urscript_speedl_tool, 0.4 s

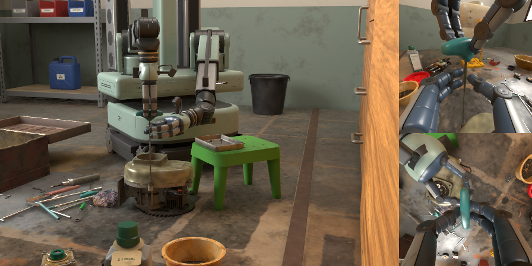R -151 244 1450, 0 100 0, 16 0 -99, 10, tips 0 -15 145, 12 13 146, -12 13 146. L -147 308 1456, -67 11 -74, -74 0 67, 6, tips 0 12 145, 12 -11 146, -12 -12 146. Camera 585, 0 21 98, 100 0 0

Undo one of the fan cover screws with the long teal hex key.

speedl(in_tool([0.002, -0.002, 0.001, 0.00, 0.00, -2.06]), a=5) # right
rq_move(255) # right
set_thumb([0.000, 0.000, 0.000]) # right
set_index([0.000, 0.000, 0.000]) # right
set_middle([0.000, 0.000, 0.000]) # right
speedl(in_tool([0.000, 0.000, 0.000, 0.00, 0.00, 0.00]), a=5) # left
rq_move(242) # left
set_thumb([0.000, 0.000, 0.000]) # left
set_index([0.000, 0.000, 0.000]) # left
set_middle([0.000, 0.000, 0.000]) # left
